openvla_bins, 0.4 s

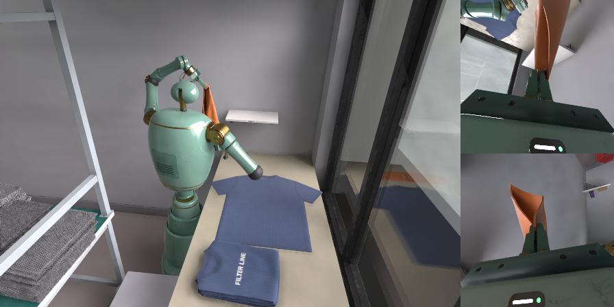R -130 -65 1972, -72 -9 69, -67 35 -65, 3. L -172 -452 1830, 65 61 45, -16 -47 87, 3. Base. Camera 1877, 1 -88 -47

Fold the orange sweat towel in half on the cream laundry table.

168 111 132 123 137 98 0 139 138 127 135 123 141 1 128 128 128
